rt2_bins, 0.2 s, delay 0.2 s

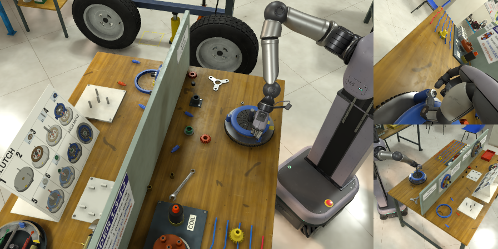R 464 -142 77, 4 2 -100, 89 45 5, 11, tips 15 23 90, 14 57 91, 6 36 62, -8 34 55. Base. Camera 1230 388 1244, -37 -51 -78, -80 60 0

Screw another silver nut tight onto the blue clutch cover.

0 128 128 128 128 129 135 233 128 126 128 128 125 129 128 128 128 128 128 128 128 128 128
